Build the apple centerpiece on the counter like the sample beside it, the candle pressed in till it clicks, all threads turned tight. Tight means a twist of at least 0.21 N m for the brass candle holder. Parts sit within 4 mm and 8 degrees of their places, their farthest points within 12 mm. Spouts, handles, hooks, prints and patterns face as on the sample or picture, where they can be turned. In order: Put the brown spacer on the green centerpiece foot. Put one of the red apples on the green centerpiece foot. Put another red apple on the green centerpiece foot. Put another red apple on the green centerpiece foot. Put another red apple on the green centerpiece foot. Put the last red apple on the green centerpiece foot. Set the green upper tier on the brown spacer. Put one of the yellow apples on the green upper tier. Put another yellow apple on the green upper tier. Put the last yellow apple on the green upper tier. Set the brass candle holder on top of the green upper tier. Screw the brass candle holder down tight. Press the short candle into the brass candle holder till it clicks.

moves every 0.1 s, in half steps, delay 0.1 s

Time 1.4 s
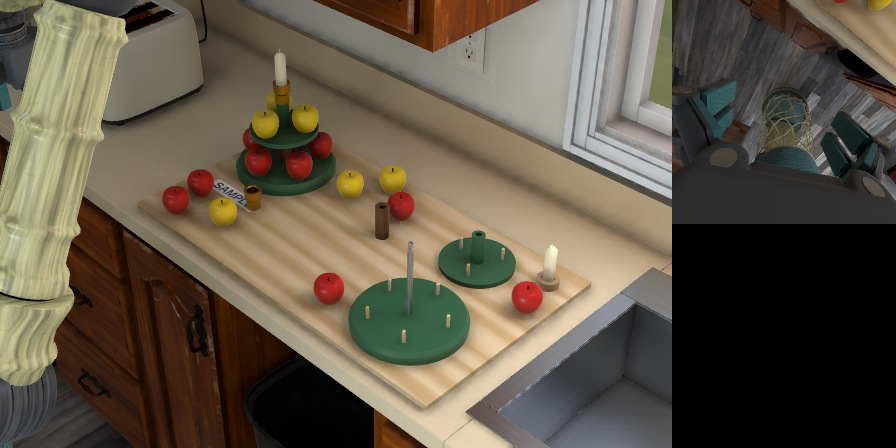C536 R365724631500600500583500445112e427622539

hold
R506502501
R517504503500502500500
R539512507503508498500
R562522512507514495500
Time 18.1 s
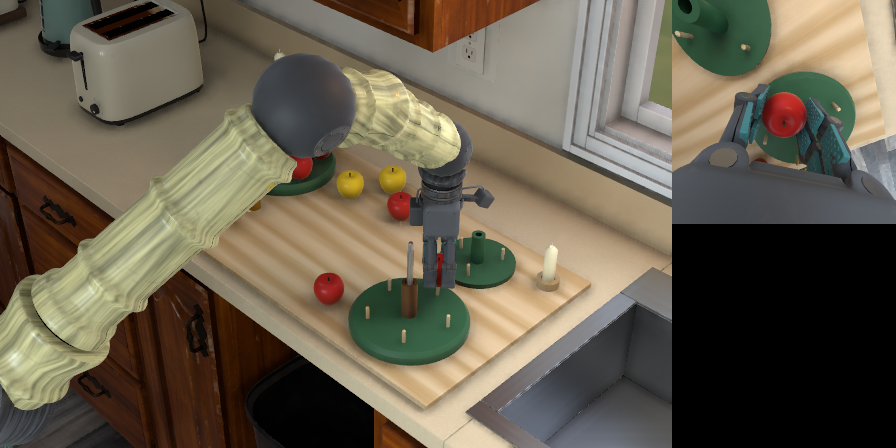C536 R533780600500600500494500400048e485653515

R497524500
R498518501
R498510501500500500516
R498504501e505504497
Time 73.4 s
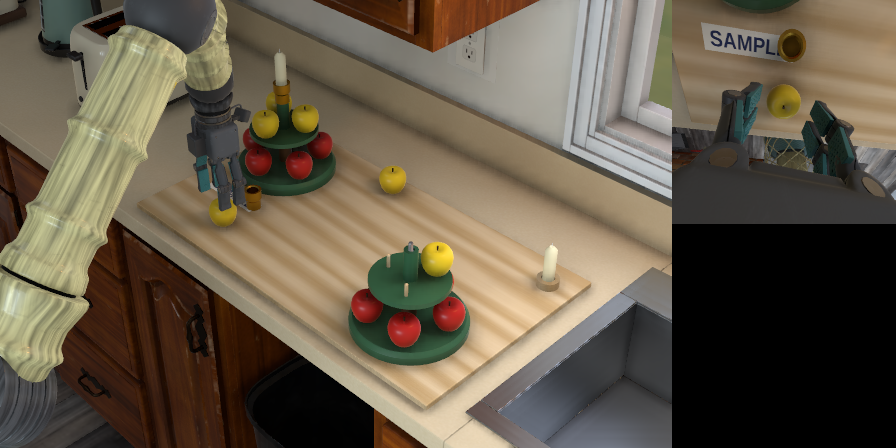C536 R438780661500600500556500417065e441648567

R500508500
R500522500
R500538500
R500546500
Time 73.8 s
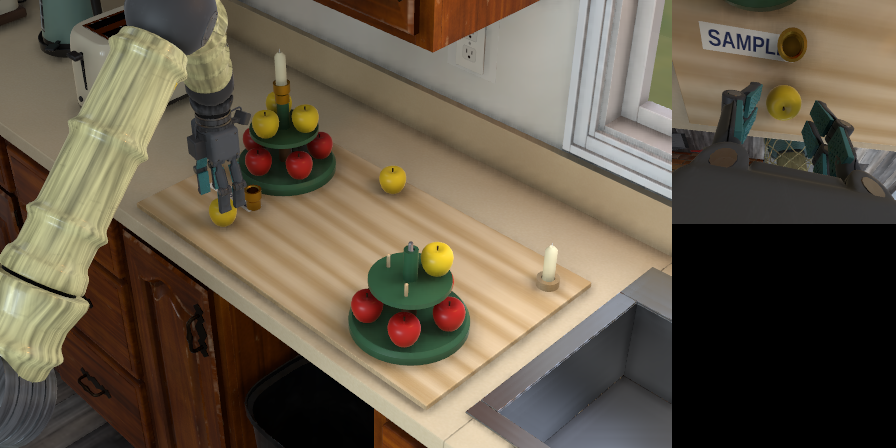C536 R438783661500600500556500417065e441650569

R499540498
R499526498
R500512500
hold
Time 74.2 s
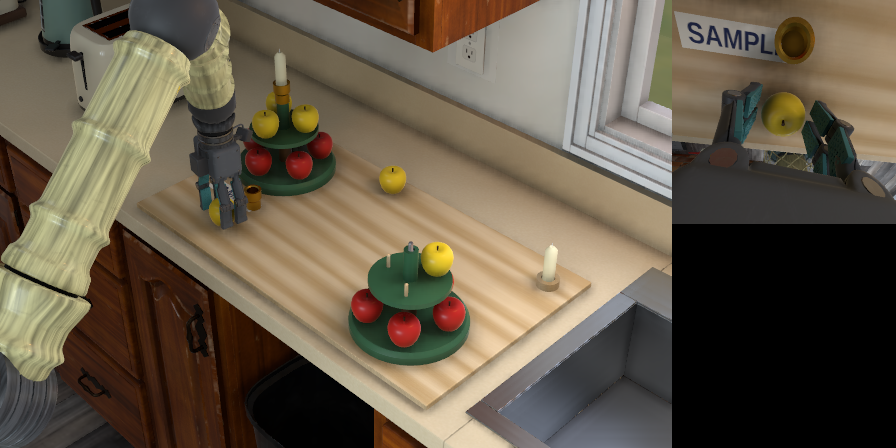C536 R438791661500600500556500417065e441653572

hold
R497498500500498500460
R497498500500498500460
R500500500500500500460
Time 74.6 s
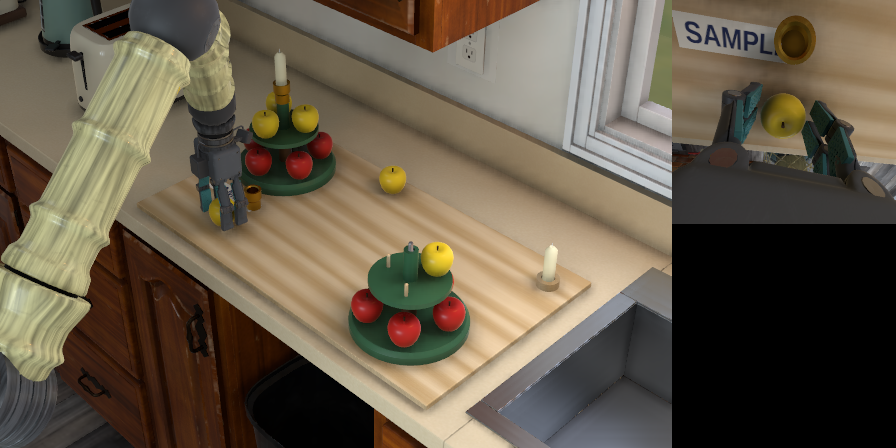C536 R438791661500600500557500418053e441653572

R500500500500500500490
R500498500500500500490
R500488500500500500490e507496493
R505476497
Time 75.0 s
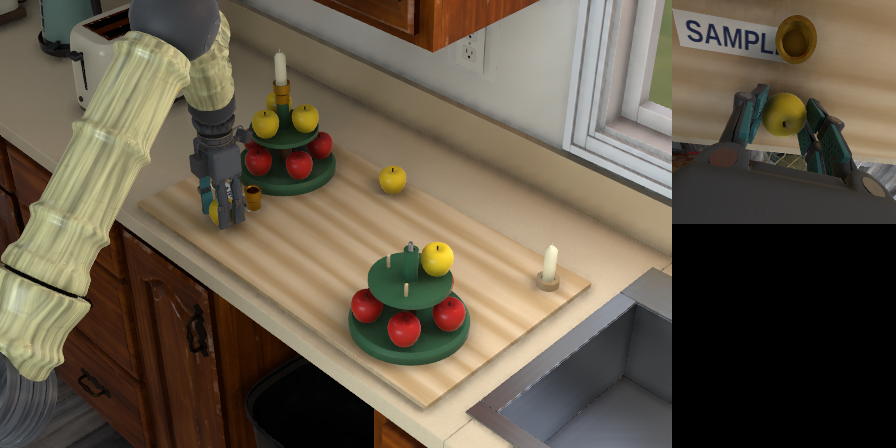C536 R438790661500600500557500418049e442653572

R525470477
R548470454500502500500
R566468438500508500500
R575468432500516500500e536470433
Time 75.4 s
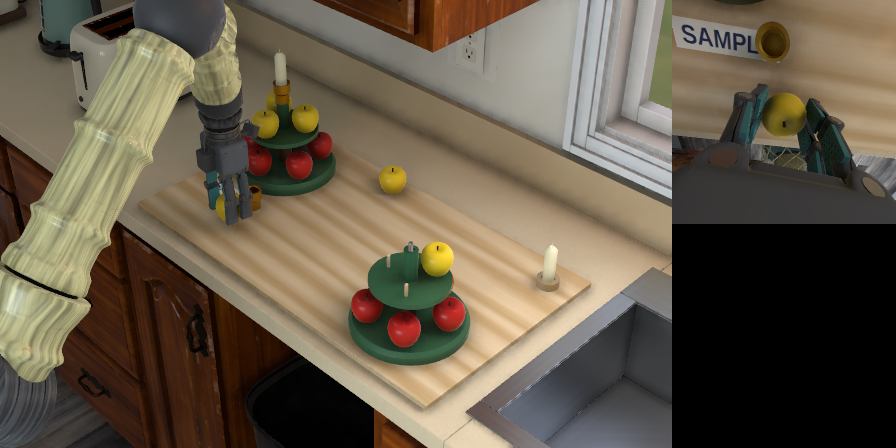C536 R445784655500600500555500417049e447647562

R573468431500524500500e533470432
R573466431498530501500e521468436
R572462432497532500500e513466439
R572464432499534498500e512468440
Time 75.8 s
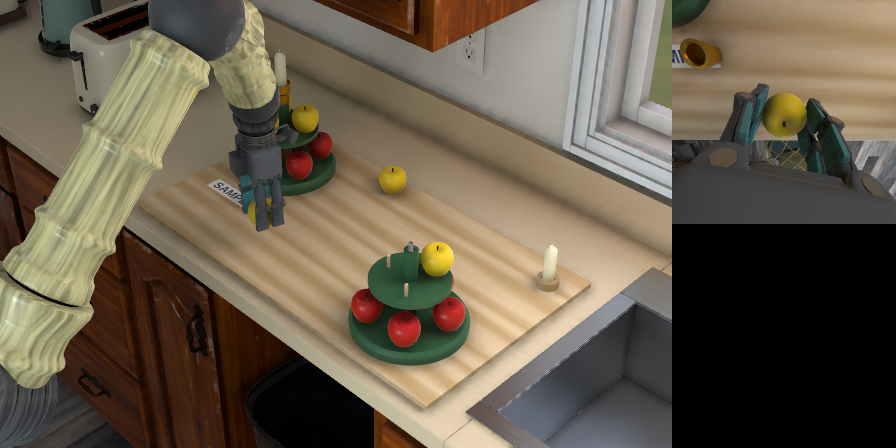C536 R462777640499600500539501408049e453640547

R572462432499534498500e509470440
R572462432500534500500
R570460433500534500500
R570462433499534498500
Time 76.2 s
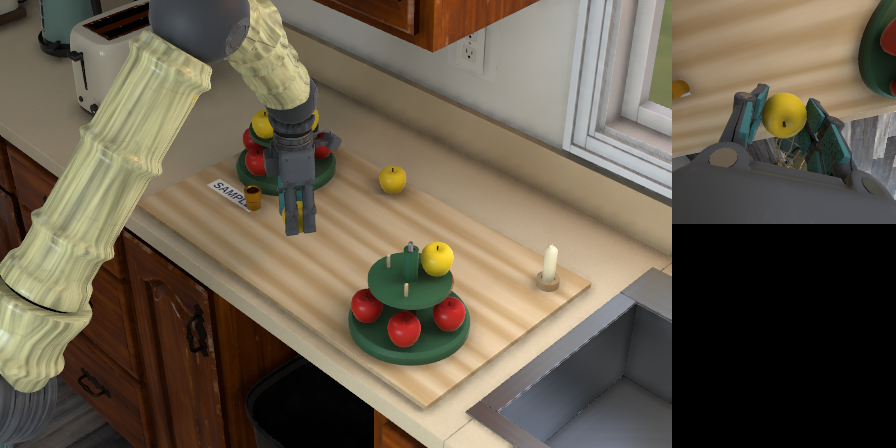C536 R478769625499600501513501401049e455634533

R570462433497534500500e503480446
R571462435497534500500e508484445
R576464434499534498500
R576470434500532500500
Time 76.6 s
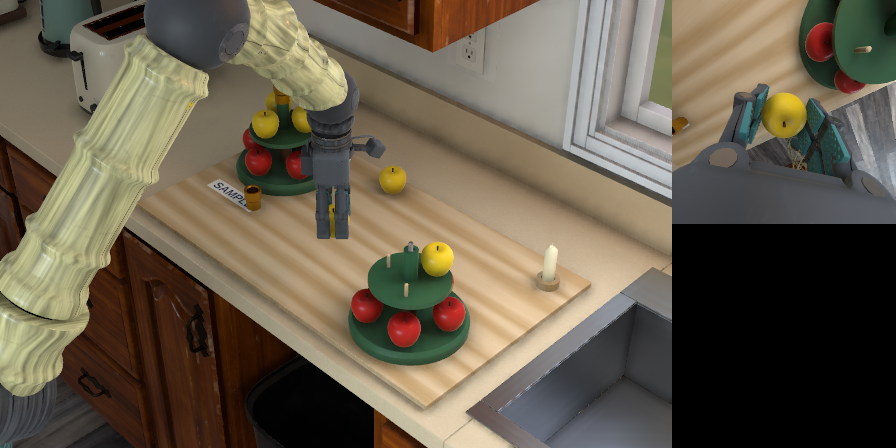C536 R494761610499600500488500401049e456630521

R570478440500526500500
R563488448499520498500e512500469
R549496463499512498500
R529500479
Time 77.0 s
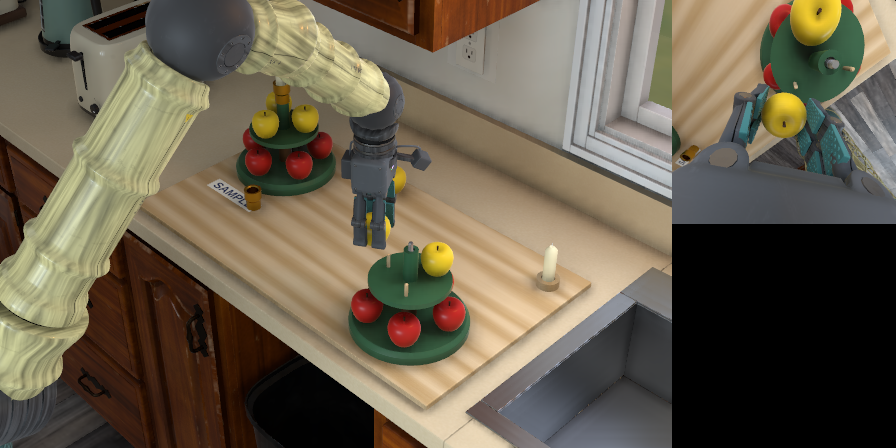C536 R509757598499600501469501405049e459629513

R513502491
R502500499
hold
hold
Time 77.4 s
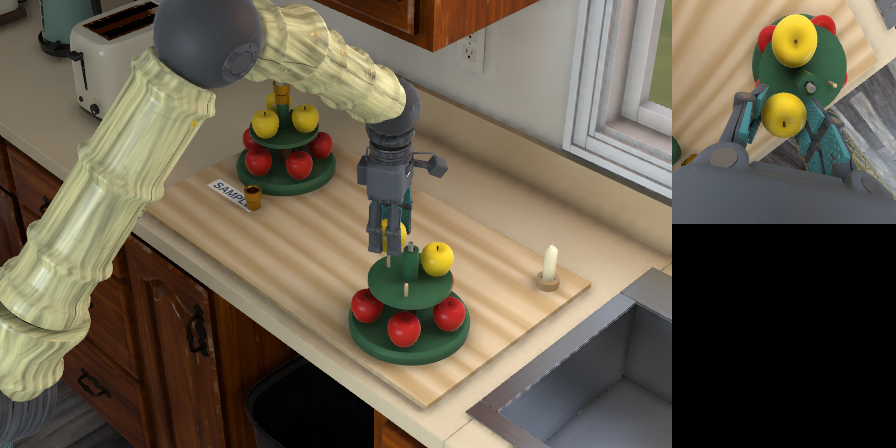C536 R512757596500600501469500405049e460630513

hold
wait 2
R497500502
hold
hold
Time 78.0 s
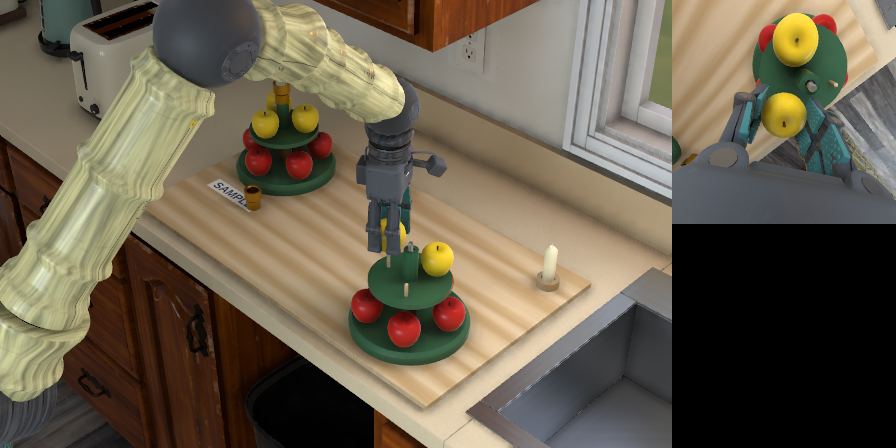C536 R512758596500600500469500405049e460630513

hold
R499508498
R499516498
R498524501
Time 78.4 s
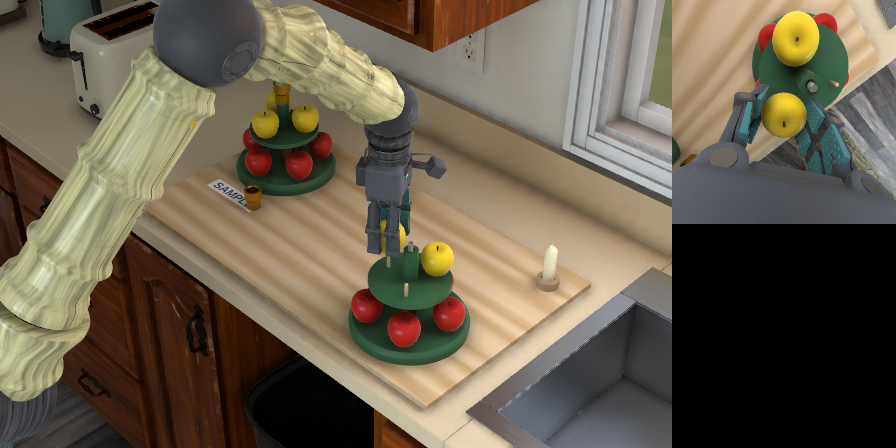C536 R512759596500600500469500405049e460630514

R498528501
R497528500
R498524497
R499518498
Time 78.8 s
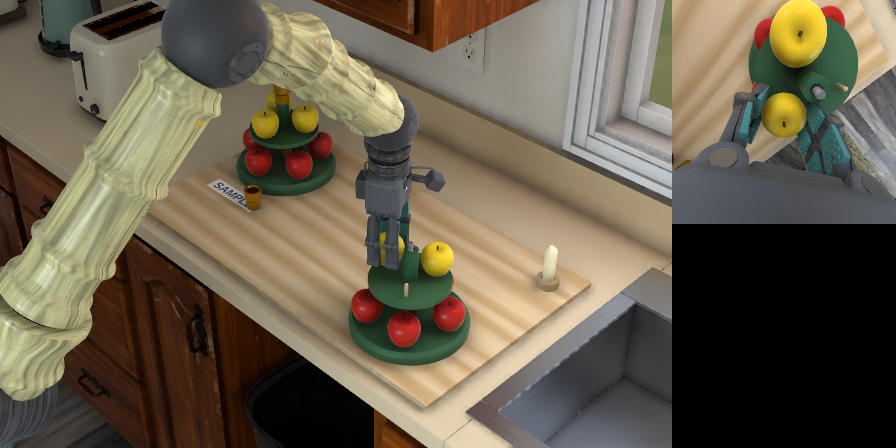C536 R512766596500600500469500405049e462632517

R497512500500500500515
Re504502499
hold
R500498500
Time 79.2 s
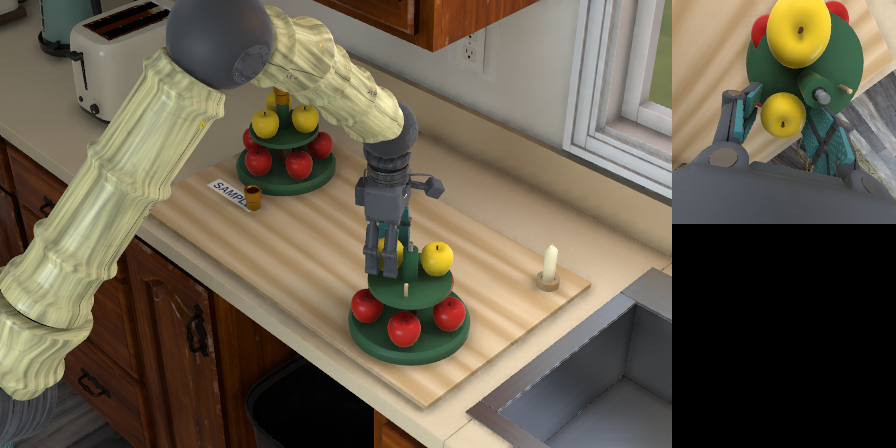C536 R512767596500600500469500405064e463633517

R500496500
R498488501
R498474501
R495454511499500498500
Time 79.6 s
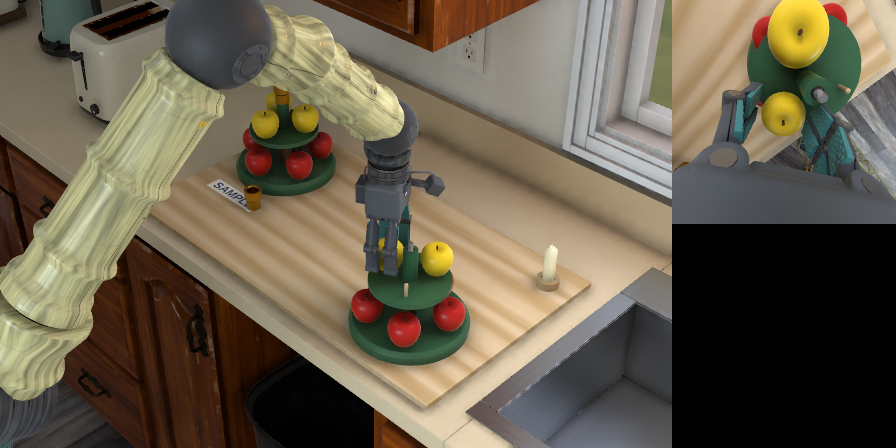C536 R512764596500600500469500405064e462631516

R491442526499500496500e474482499
R485448555497496492500
R485464579496494488500
R488488597494492482500
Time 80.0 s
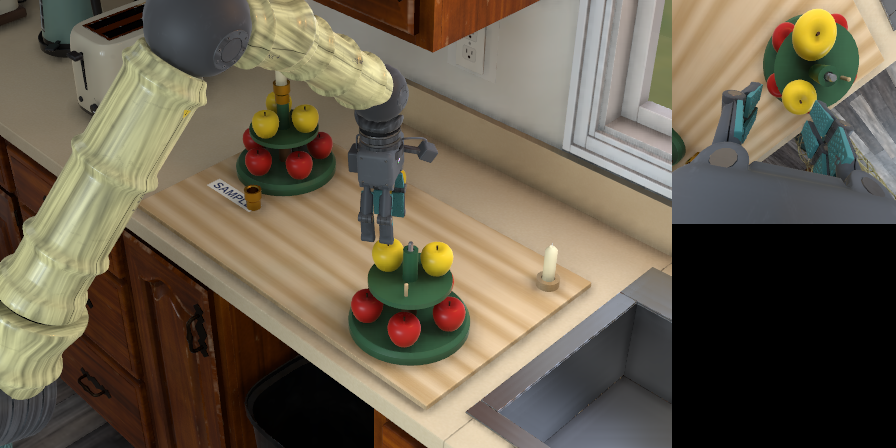C536 R509754606505600499471501404064e454629522

R495506604495490479500
R500518603494488477500e455526610
R505528600494488475503e455534610
R509534599495488472500e452540612
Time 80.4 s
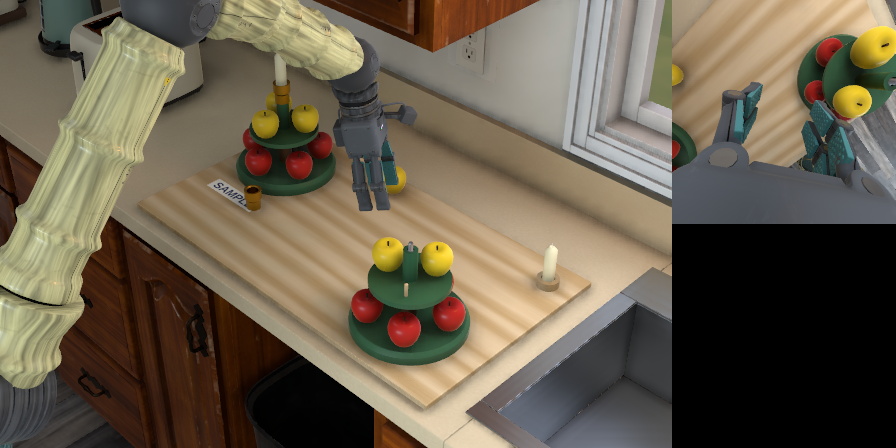C536 R509757629522597495479500402066e444634546

R509536599496488473500
R509538599496488473500
R512540597498488472500
R511540598499488474500
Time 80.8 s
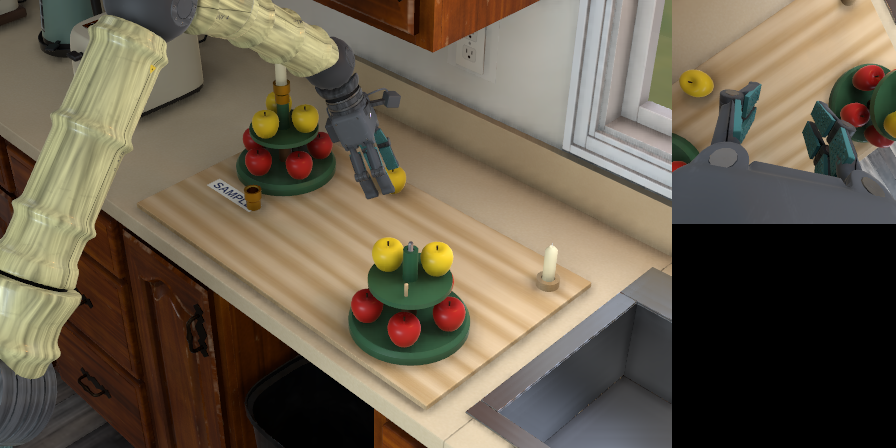C536 R511765650541591494488499401067e433646570

R509538596499490478500e466570583
R508538597500492483500e480574573
R508536597500492486500e489578567
R504532593
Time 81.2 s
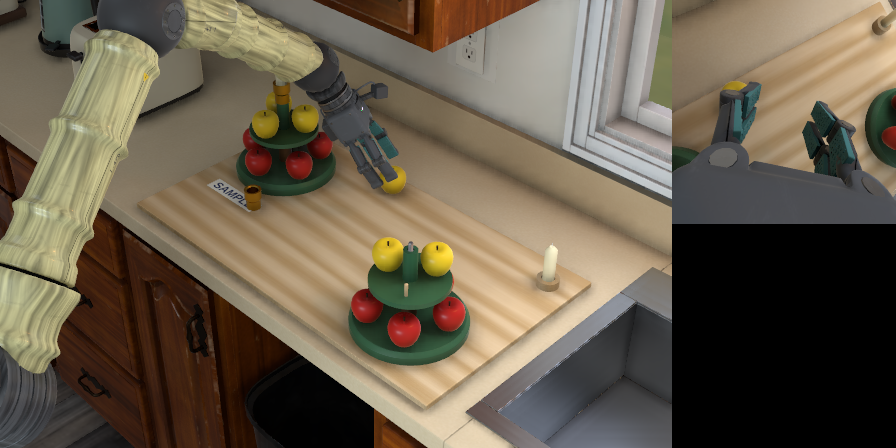C536 R512774672553585496494499400067e428662586

R502524582
R500516559
R501508536
R502502516
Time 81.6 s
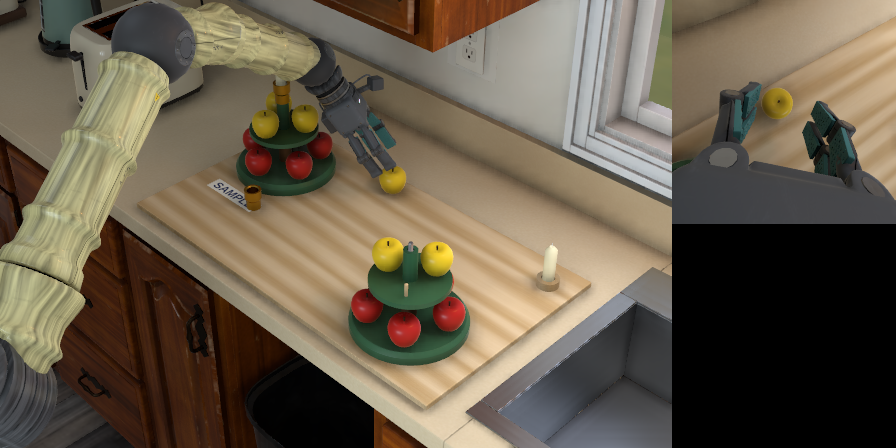C536 R512778686554584496494499400067e429674594

R501498504502500499500
R502498499
hold
hold
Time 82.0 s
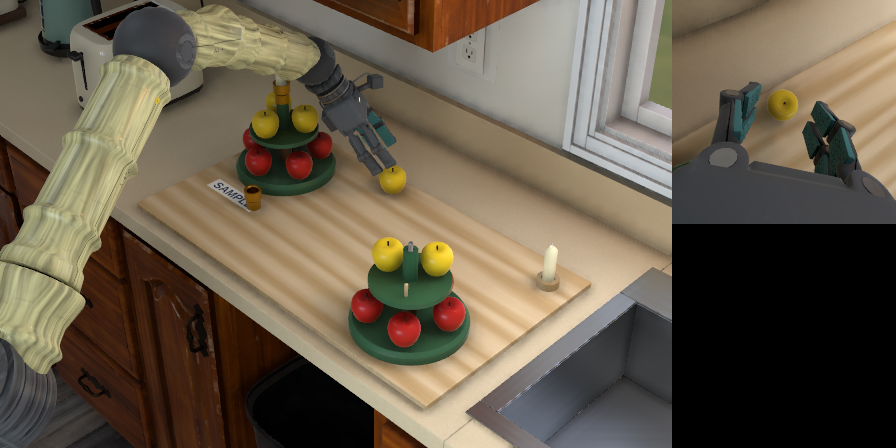C536 R512778686554584497494500400067e429675594

hold
hold
R500498497
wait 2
R500500500
hold
R502506499
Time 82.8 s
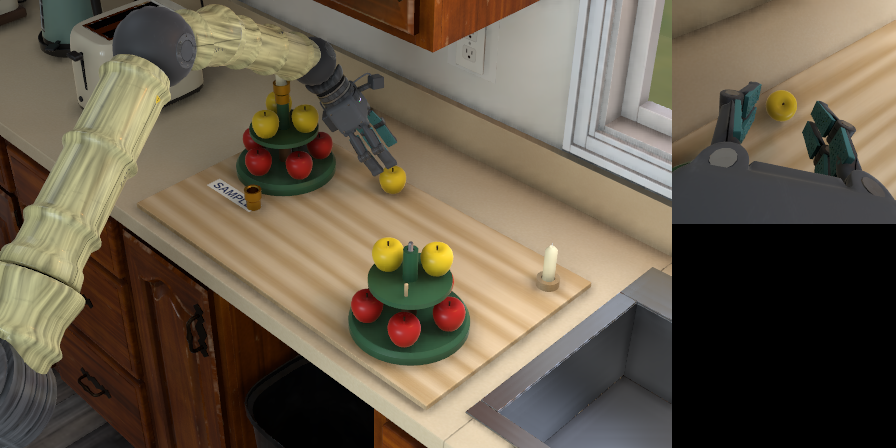C536 R513778686554584497494500400067e430674594

R504516499
R512534499
R519550499
R519552499
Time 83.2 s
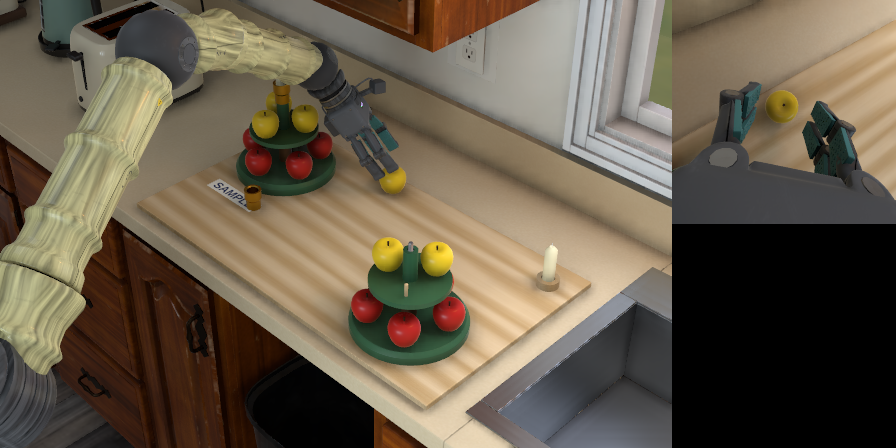C536 R514783686554584497494500400067e431679595

R513538501
R504522499
R502508499
hold
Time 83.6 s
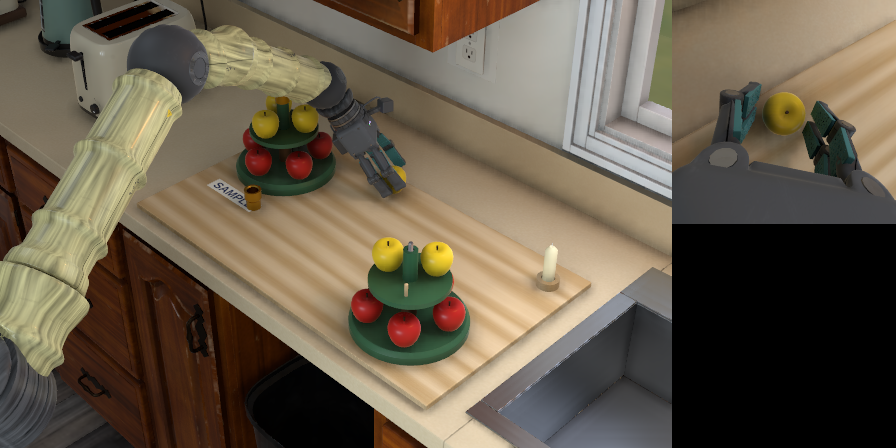C536 R517790686554584497494500400067e433683597

hold
R500498500500500500460
R500498500500500500460
R498498501500500500460
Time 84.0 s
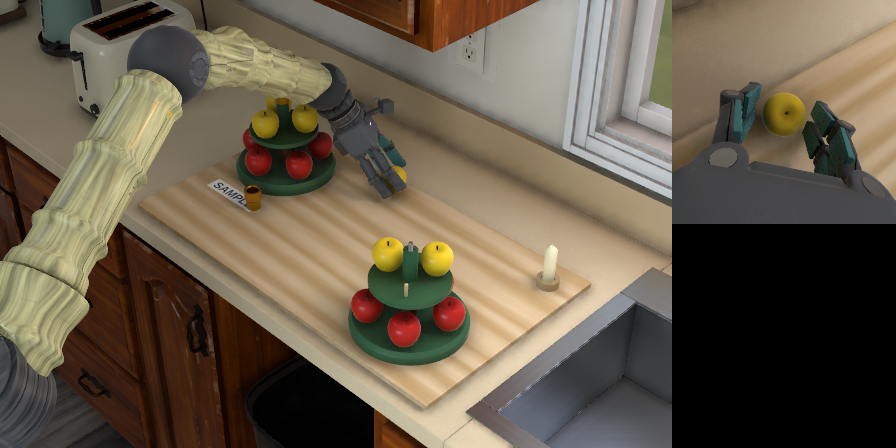C536 R517790686554584497494500400051e433683597

R497500500500500500460
R500500500500500500490
R500500500500500500490
R500494500500500500490
R499480498
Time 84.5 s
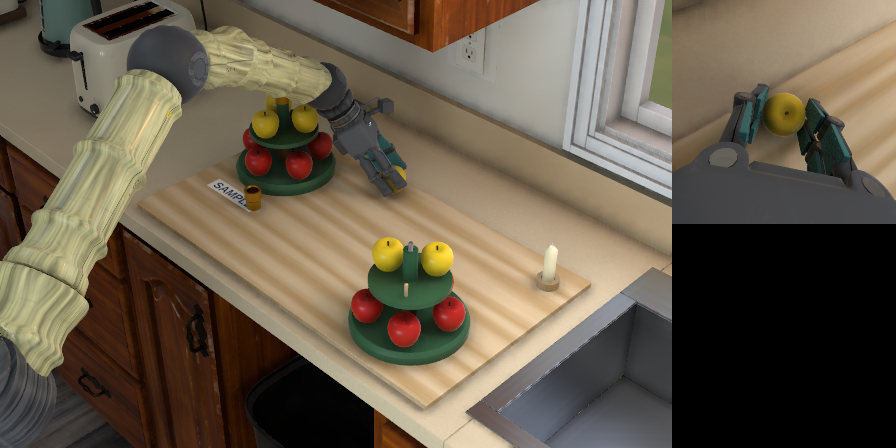C536 R517790686554584497494500400049e433683597

R496468481500506500500e500470486
R494460450500516500500
R490456426500526500500
R487456416500534500500
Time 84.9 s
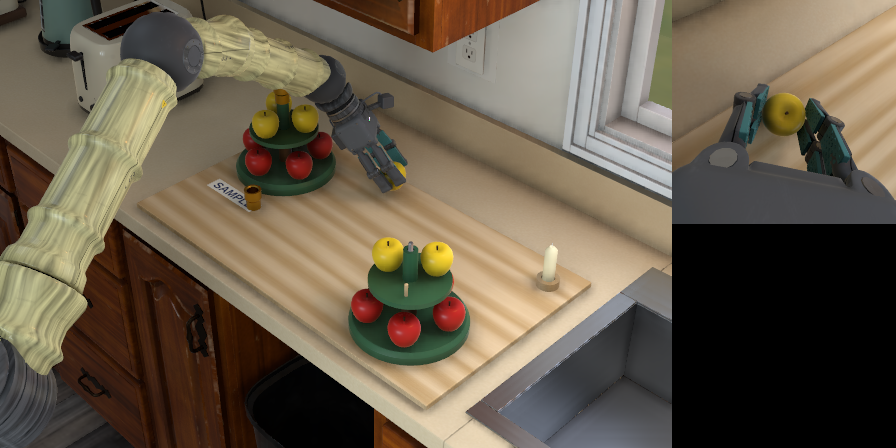C536 R516782676553584492483501401049e430673593

R486458414500538500500
R486458414498538501500
R486458414498538501500e481454477
R485456413498538501500e484454474
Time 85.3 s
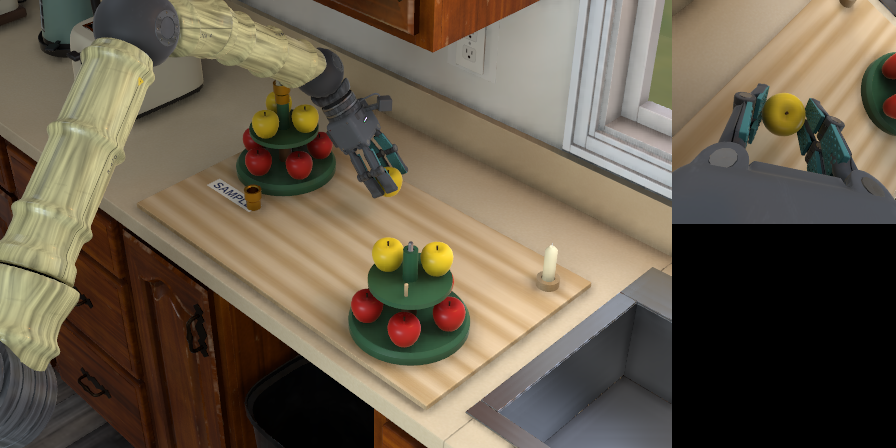C536 R513773658549584478457501410049e424662588

R485456413498540501500e484458474
R486456414498540501500e484460474
R489456415497538500500e486462473
R487458416497538500500
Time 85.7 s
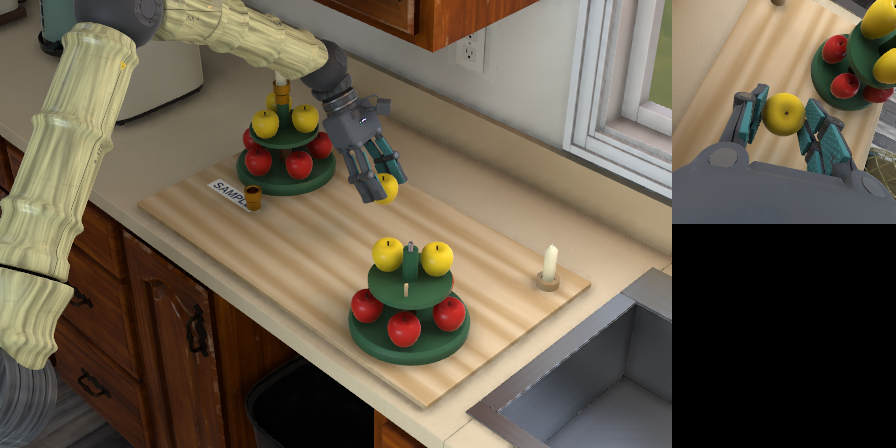C536 R510764639541584464433500425049e420652582

R488458413500540500500
R490456414500538500500
R492458413498538501500
R494460411498538501500e500466466
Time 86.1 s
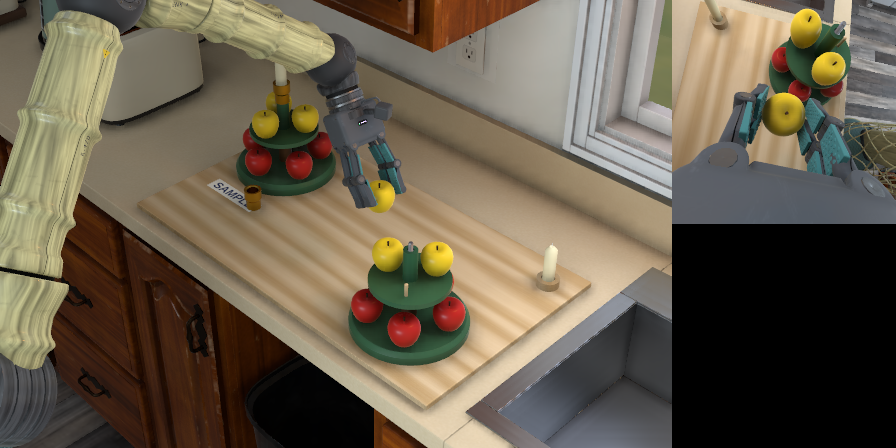C536 R508755620529584454415501447049e417644575

R496460412498540501500e503466463
R501462411498540501500e505470465
R505466411500538500500e508476467
R511472411500538500500e514478468
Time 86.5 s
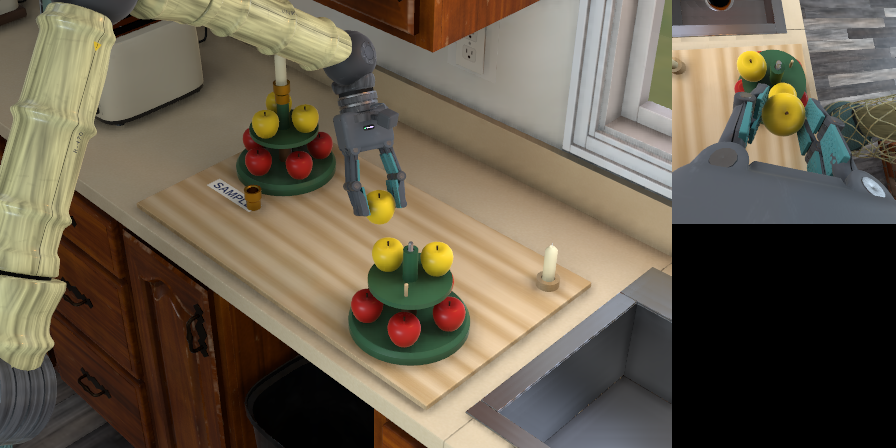C536 R509747600515584448404500473049e419637567

R520482410498538501500e525486473
R530498415498538501500e538496478
R535522429500536500500e549512490
R535548449500536500500e557528504
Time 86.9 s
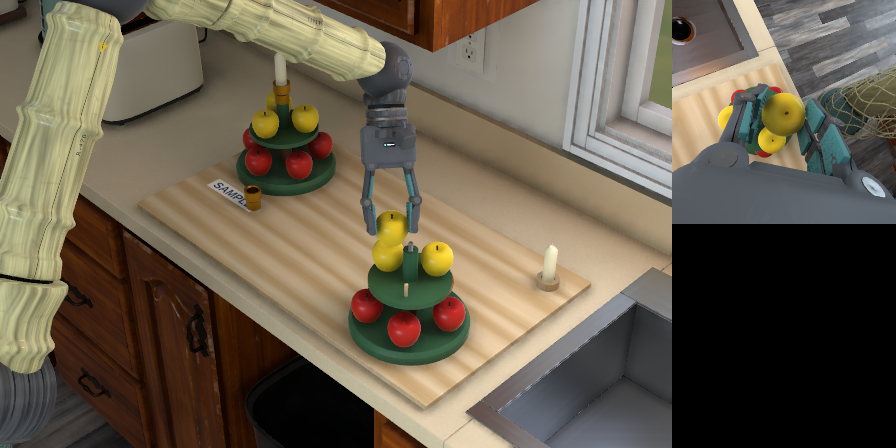C536 R515747582499584446400500502049e426636562

R525554470497530500500e553534512
R514544488497518500500e535526512
R503524498500510500500e516514508
R498506501502504499500
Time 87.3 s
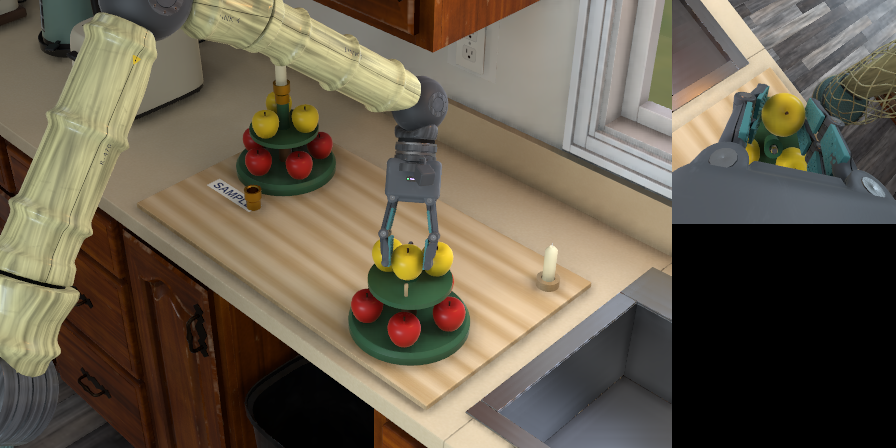C536 R519757578489584446402499518049e435641564

hold
hold
hold
R499508498
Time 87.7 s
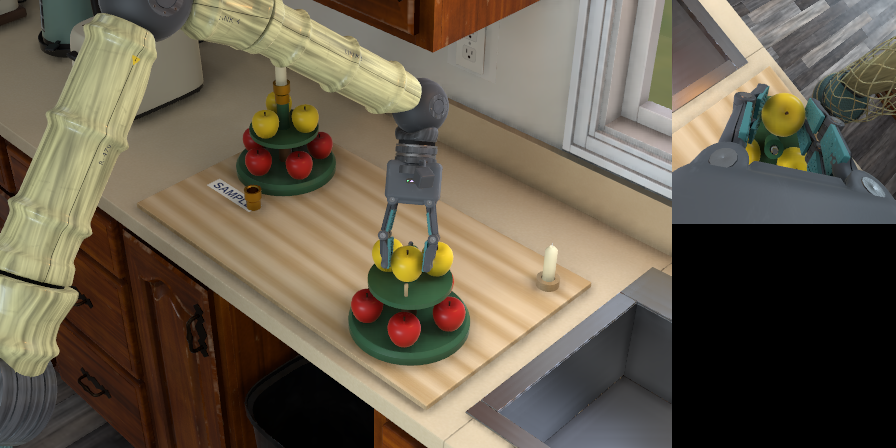C536 R519757578490584447402500519049e435641564

R498516497
R499524498
R500528500
R500528500
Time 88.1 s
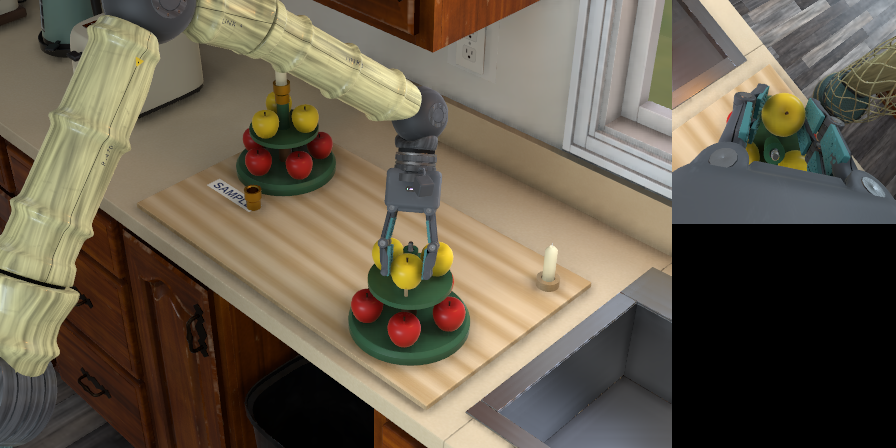C536 R518762578490584446402500519049e436644566

R500524500
R500518500
R500510500500500500515
R500504500
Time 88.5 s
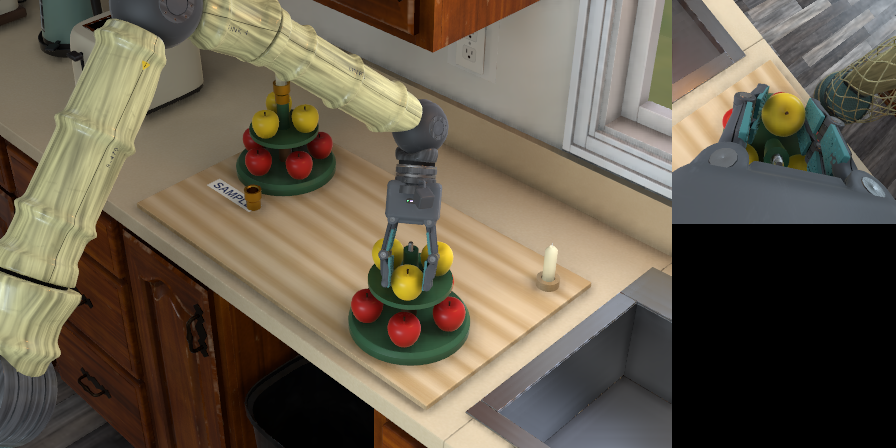C536 R519766578490584446402500519051e437646568

hold
hold
R498496501
R498486501
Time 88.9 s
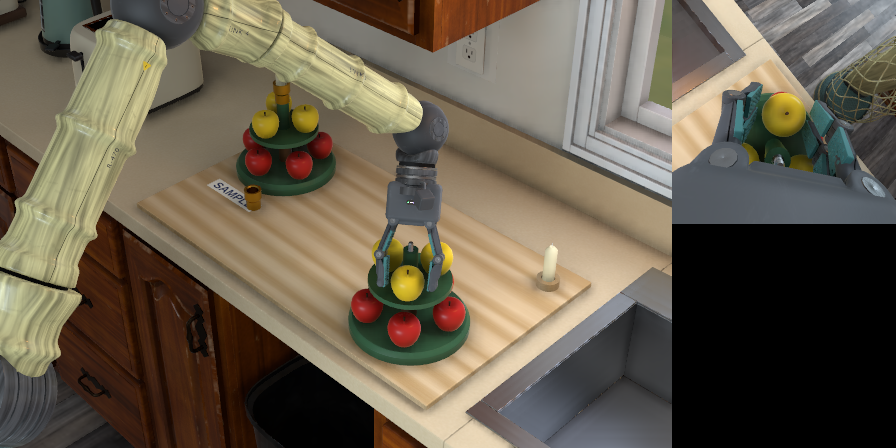C536 R519766578490584446402500519064e437646568

R498470501
R498448511502498499500e486476480
R497436527506498498500
R492442555509496499500
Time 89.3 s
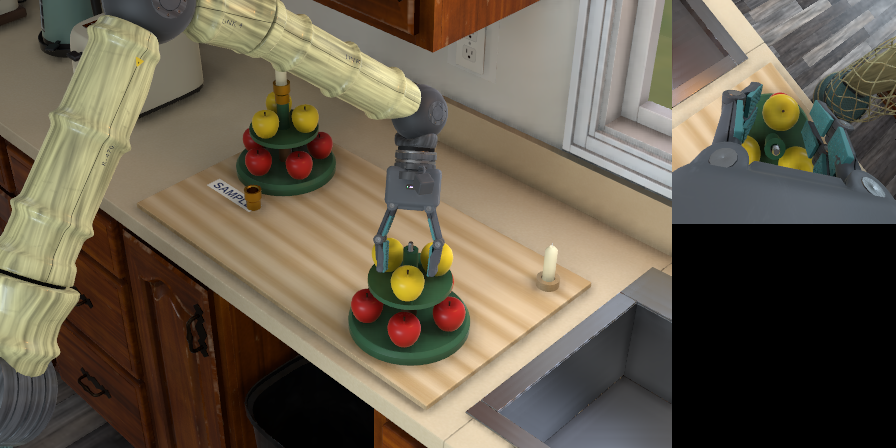C536 R518756581491585448402500518064e434641564

R482458582513494498500
R469480598516492498500
R457498599518492497500e475492506
R448510596522490497500e475490503
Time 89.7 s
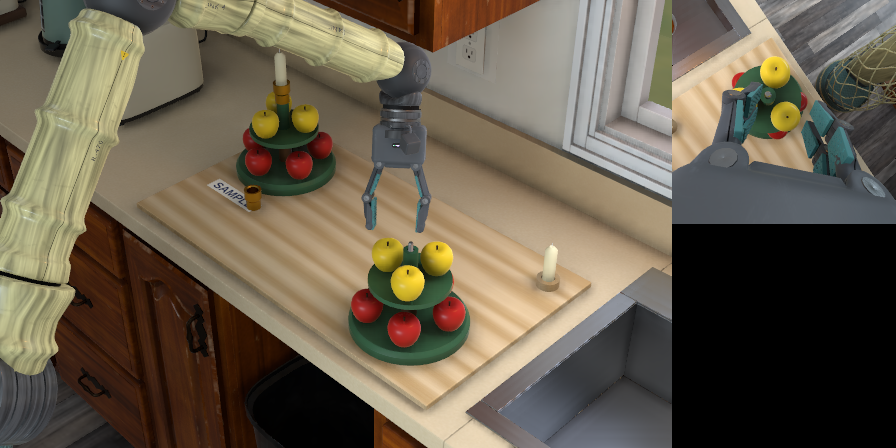C536 R512751601495590458401500512064e428639565

R443518592525490497500e474490501
R437524591526490499500e476490500
R435528588526488499500e477490499
R431530583526488499500e479492498
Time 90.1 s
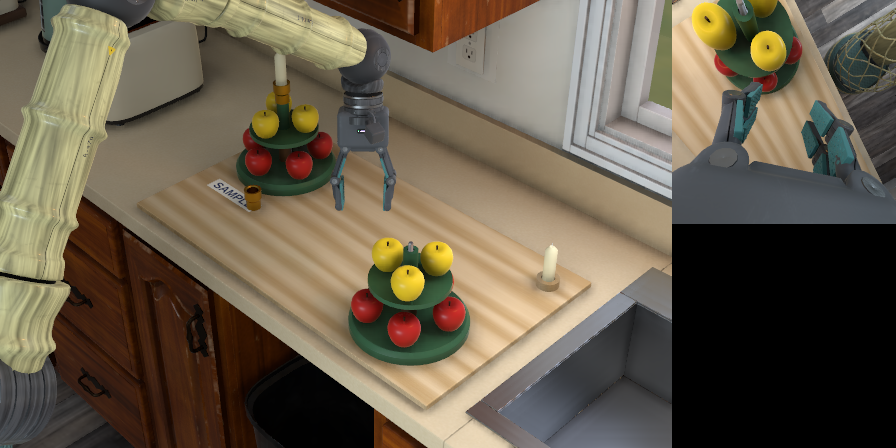C536 R499756620499597475400500504064e423637566

R429532580526490501486e483494500
R428534578523490501500e485498503
R428538578523490501500e486500508
R427540576521492502500e488506514
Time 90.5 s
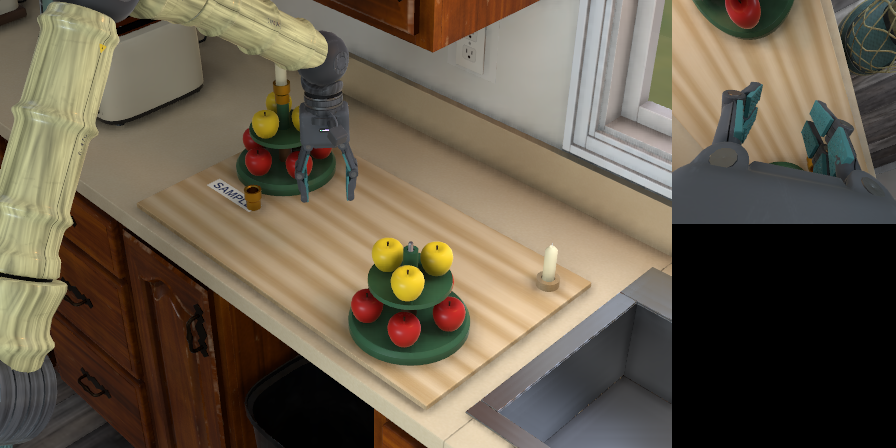C536 R483763638500600491400500496064e418637567

R428538575516494501500e487512519
R428540575510496500500
R430542577507496500500
R430540577
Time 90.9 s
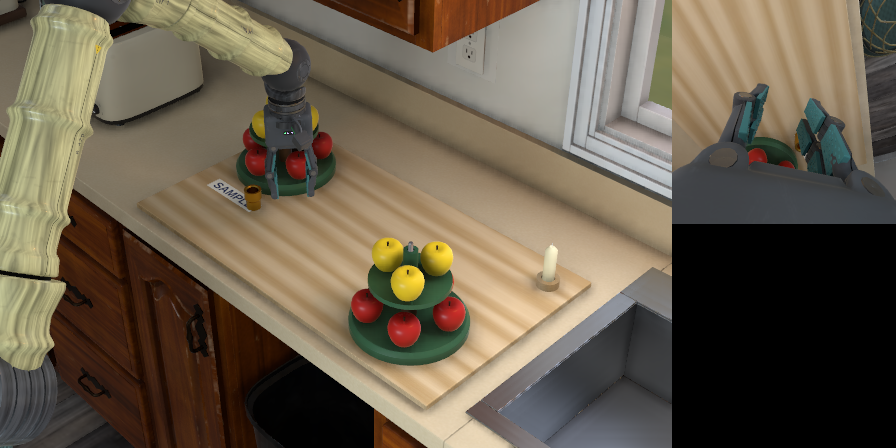C536 R467771654500600499400500492050e413642574

R431542576
R439538573
R450536567501500502500e486542539
R464526550e509528523
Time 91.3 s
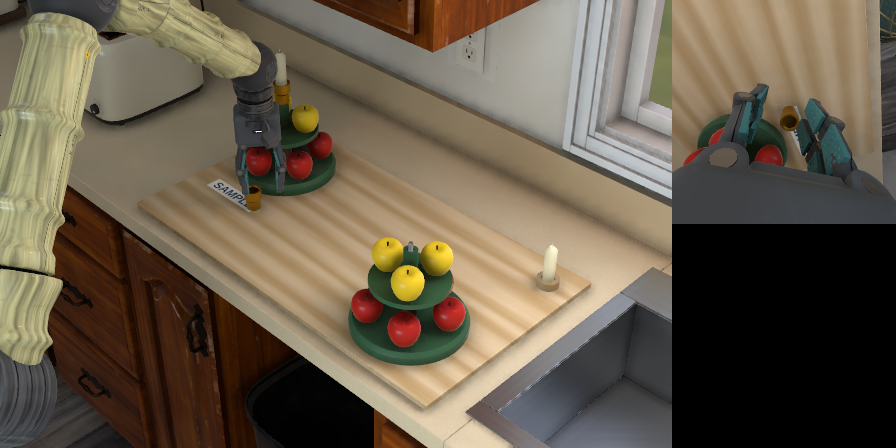C536 R454780670500600499400500492050e407652585

R479516529e520514508
R494506512e517506500
R497502502e508500497
hold
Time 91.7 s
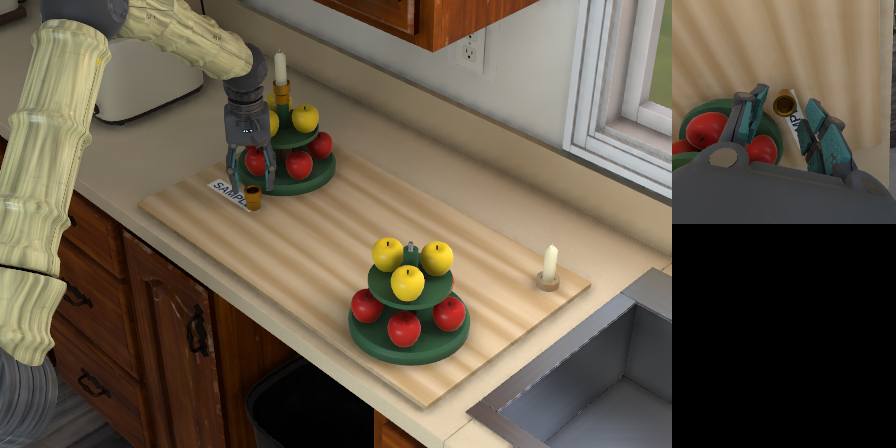C536 R451782674499600500400499492050e409654586

hold
R502506499
R502516499
R500528500
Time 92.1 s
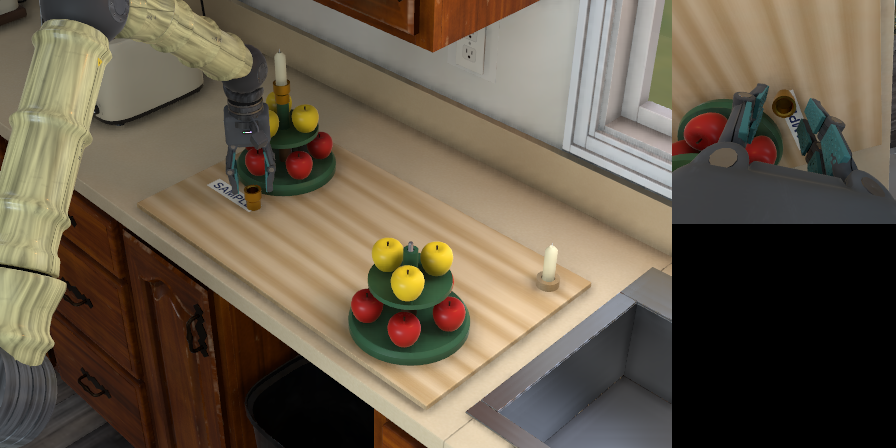C536 R451784674499600500400499492050e410654587

R500536500
R500532500
R499520498
R499508498
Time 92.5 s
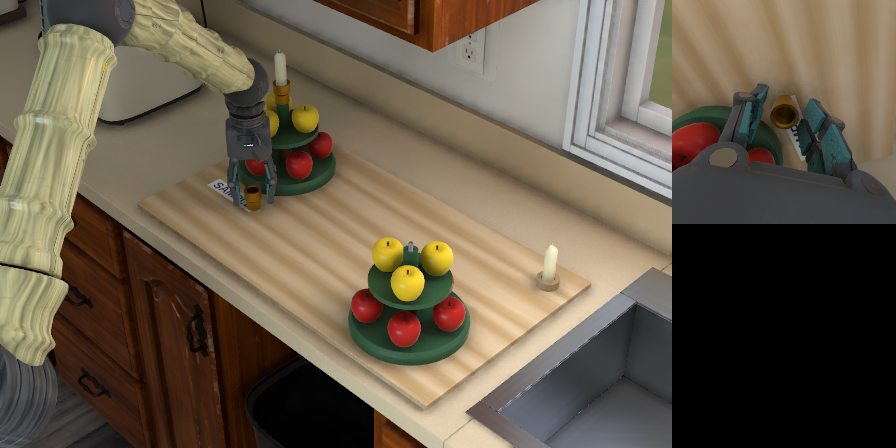C536 R451790674499600500400499492050e411658589

hold
hold
R500500500500500500460
R500500500500500500460
R498500501500500500460
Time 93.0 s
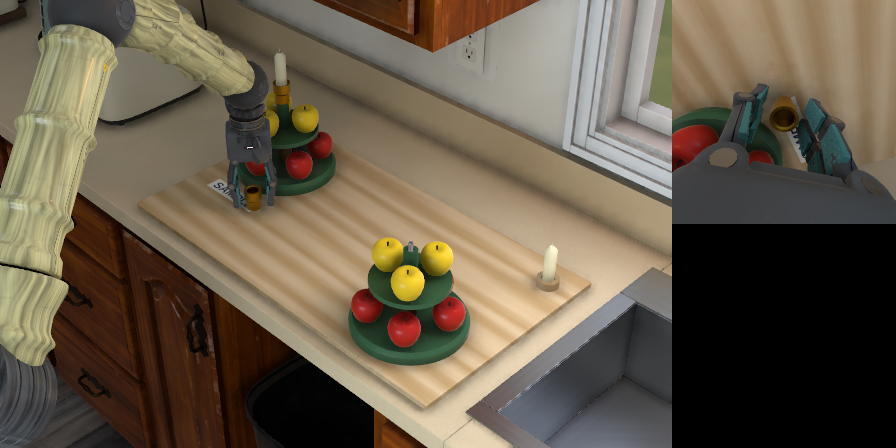C536 R451790674499600500400499492044e411658589

R498500501500500500466
R500500500
hold
R500492500
R500480500
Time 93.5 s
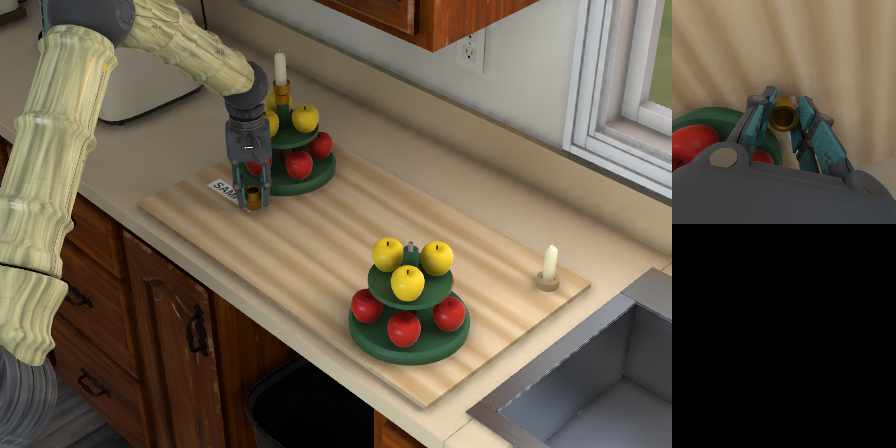C536 R451790674499600500400499492030e411658589

R510470483500496500500
R530464456500486500500
R549460434500476500500e545450446
R559460421500470500500
